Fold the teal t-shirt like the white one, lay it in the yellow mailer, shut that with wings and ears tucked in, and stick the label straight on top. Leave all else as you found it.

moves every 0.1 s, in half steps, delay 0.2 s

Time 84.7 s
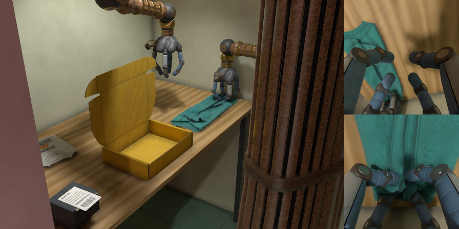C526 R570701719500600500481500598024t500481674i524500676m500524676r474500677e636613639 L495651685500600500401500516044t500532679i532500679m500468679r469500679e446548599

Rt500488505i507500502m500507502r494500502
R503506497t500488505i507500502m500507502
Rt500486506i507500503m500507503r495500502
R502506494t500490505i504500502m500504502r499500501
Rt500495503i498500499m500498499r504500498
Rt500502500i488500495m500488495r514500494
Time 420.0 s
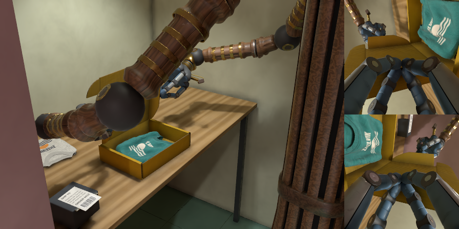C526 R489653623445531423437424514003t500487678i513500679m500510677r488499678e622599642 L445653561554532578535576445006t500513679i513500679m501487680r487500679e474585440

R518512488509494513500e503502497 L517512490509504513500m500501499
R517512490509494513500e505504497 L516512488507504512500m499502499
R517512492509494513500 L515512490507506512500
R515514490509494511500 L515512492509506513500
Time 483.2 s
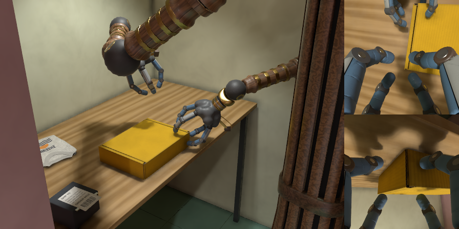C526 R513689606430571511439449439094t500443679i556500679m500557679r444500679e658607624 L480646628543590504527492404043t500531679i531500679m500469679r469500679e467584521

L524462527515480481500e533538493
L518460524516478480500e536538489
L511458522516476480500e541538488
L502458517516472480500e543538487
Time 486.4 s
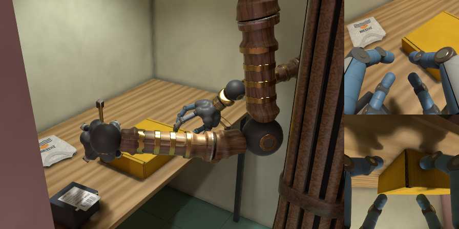C526 R513689606430571511439449439094t500443679i556500679m500557679r444500679e658608625 L443655516474552581559442556043t500531679i531500679m500469679r469500679e564622473

L521508408489480493500e535490479
L523506417491484495500e532490482
L520504427493486496500e528490483
L520502435493488496500e523490485
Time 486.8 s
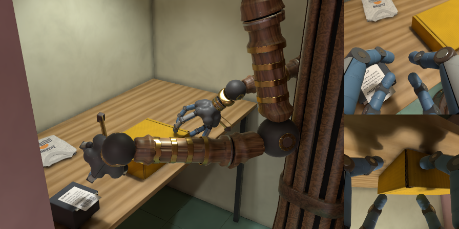C526 R513689606430571511439449439094t500443679i556500679m500557679r444500679e658608625 L447657495466559573547443568043t500531679i531500679m500469679r469500679e572620468

L517500447495490496500e520492487
L514500456497492497500e517494490
L511498468496494499500
L508498479496496499500
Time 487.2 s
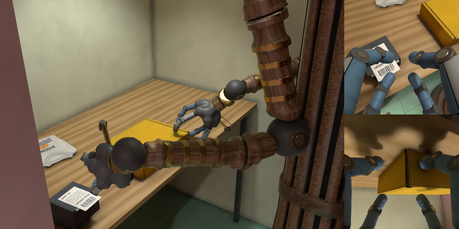C526 R513689606430571511439449439094t500443679i556500679m500557679r444500679e658608625 L450658483462563568539445574043t500531679i531500679m500469679r469500679e576618465

L505500489
hold
hold
hold
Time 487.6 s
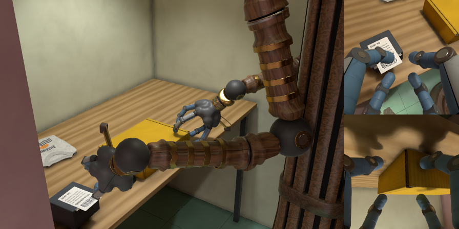C526 R513689606430571511439449439094t500443679i556500679m500557679r444500679e658608625 L451658480461564566538446575043t500531679i531500679m500469679r469500679e577618465

hold
Le505496491
Le510490472
L502498501e514486456
Le516484450
Le514480448
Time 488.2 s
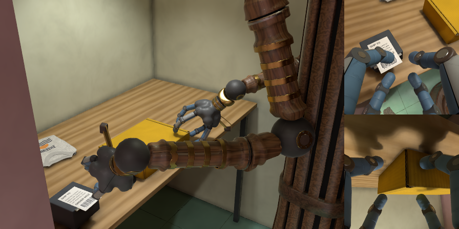C526 R513689606430571511439449439094t500443679i556500679m500557679r444500679e658608625 L451658480461565566538446575043t500531679i531500679m500469679r469500679e579616459

Le513476445
Le513476444
Le512474443
Le510472442
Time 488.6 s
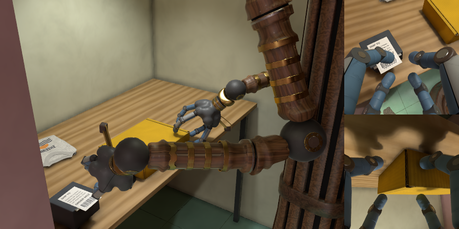C526 R513689606430571511439449439094t500443679i556500679m500557679r444500679e658608625 L451658480462565566538446575043t500531679i531500679m500469679r469500679e581611447

Le506468441
Le504468441
Le502466440
Le498464439
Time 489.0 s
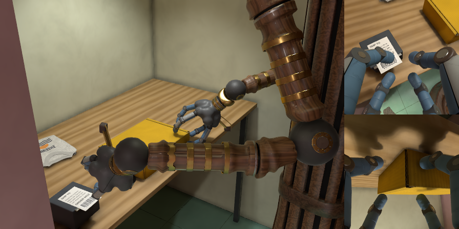C526 R513689606430571511439449439094t500443679i556500679m500557679r444500679e658607625 L451658480462565566538446575043t500531679i531500679m500469679r469500679e582605434

Le496462441
Le493462442
Le489460441
Le487458442
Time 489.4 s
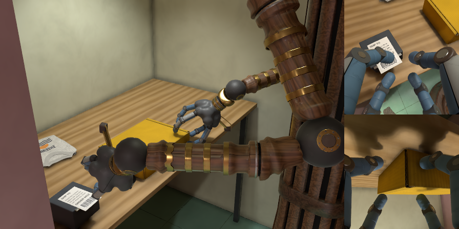C526 R513689605430571511439449439094t500443679i556500679m500557679r444500679e658608625 L451658480461565566538446575043t500531679i531500679m500469679r469500679e580596421

Le484456446
Le481458449
Le487472465
hold
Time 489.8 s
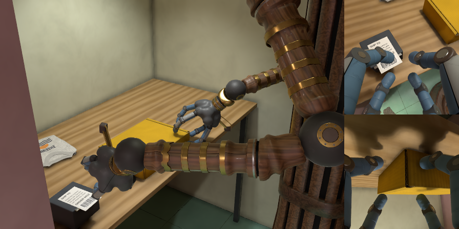C526 R513689605430571511439449439094t500443679i556500679m500557679r444500679e658607625 L451658480461565566538446575043t500531679i531500679m500469679r469500679e577589412

hold
hold
Le506506508
Le513520527
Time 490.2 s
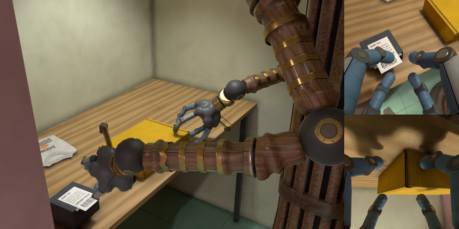C526 R513689605430571511439449439094t500443679i556500679m500557679r444500679e658608625 L451658480461564566538446575043t500531679i531500679m500469679r469500679e575586407

Le518532540
Le519536545
Le516536546
Le514534547
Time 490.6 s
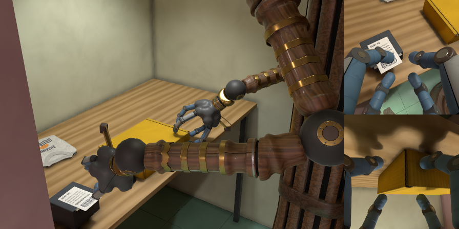C526 R513689605430571511439449439094t500443679i556500679m500557679r444500679e658608625 L451658480461564566538446575043t500531679i531500679m500469679r469500679e579592415

Le511532549
Le510532548
Le508532548
Le505530549
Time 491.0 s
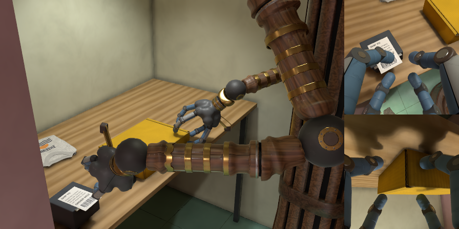C526 R513689606430571511439449439094t500443679i556500679m500557679r444500679e658607625 L451658480461564566538446575043t500531679i531500679m500469679r469500679e581597423

Le503528549
Le501528548
Le499528549
Le497526549
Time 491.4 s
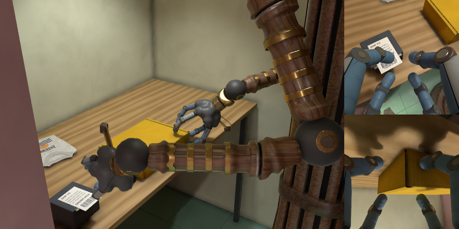C526 R513689606430571511439449439094t500443679i556500679m500557679r444500679e658607625 L451658480461564566538446575043t500531679i531500679m500469679r469500679e582604433

Le497524549
Le495522548
Le494520546
Le492520545
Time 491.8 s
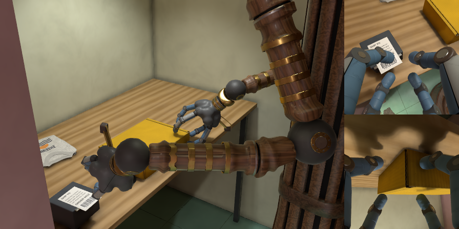C526 R513689606430571511439449439094t500443679i556500679m500557679r444500679e658608625 L451658480461564566538446575043t500531679i531500679m500469679r469500679e582610444

Le490520545
Le490518543
Le488516542
Le488514542
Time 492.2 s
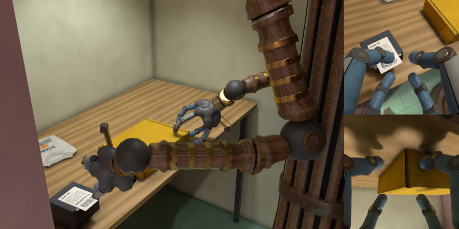C526 R513689606430571511439449439094t500443679i556500679m500557679r444500679e658608625 L451658480461564566538446575043t500531679i531500679m500469679r469500679e580615457

Le487514538
Le488512536
Le486512536
Le486510536
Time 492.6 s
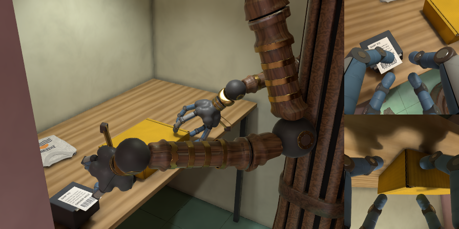C526 R513689606430571511439449439094t500443679i556500679m500557679r444500679e658608625 L451658480461564566538446575043t500531679i531500679m500469679r469500679e577618465

Le487510534
Le485508531
Le486508529
Le486508529
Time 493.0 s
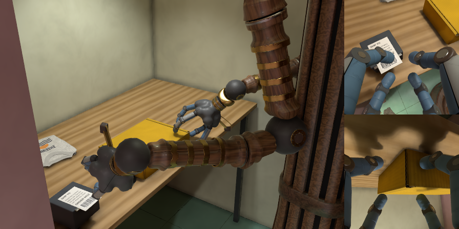C526 R513689606430571511439449439094t500443679i556500679m500557679r444500679e658608625 L451658480461564566538446575043t500531679i531500679m500469679r469500679e575619471

Le486506527
Le487506525
Le487506525
Le487504523
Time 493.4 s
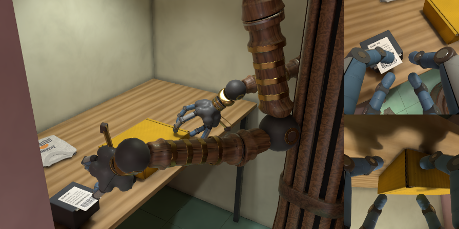C526 R513689606430571511439449439094t500443679i556500679m500557679r444500679e658608625 L451658480461564566538446575043t500531679i531500679m500469679r469500679e572621478

Le487504523
Le488504522
Le488504522
Le486502521
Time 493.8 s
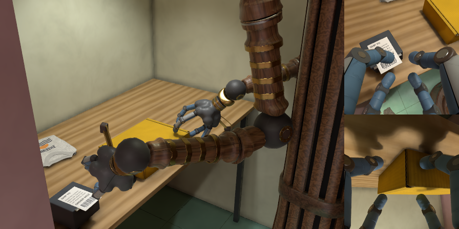C526 R513689606430571511439449439094t500443679i556500679m500557679r444500679e658608625 L451658480461564566538446575043t500531679i531500679m500469679r469500679e569622483

L501500498502498501500
L503506497504496501500
L505512497505494504500e511498511
L505520495510488509500
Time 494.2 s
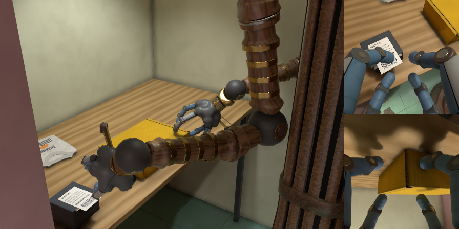C526 R513689606430571511439449439094t500443679i556500679m500557679r444500679e658607625 L451658480460564566537446575043t500531679i531500679m500469679r469500679e568622486

L505528495513484512500
L507536496515482512500e528494526
L507540496517478513500
L505540495519478515500
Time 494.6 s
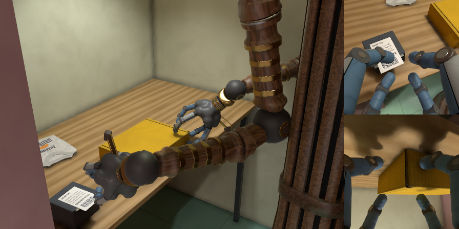C526 R513689606430571511439449439094t500443679i556500679m500557679r444500679e658607625 L451662480452557567534442574043t500531679i531500679m500469679r469500679e572621489

L506538493517478515500
L506536493515478514500
L505534497513482514500
L501530498509484513500
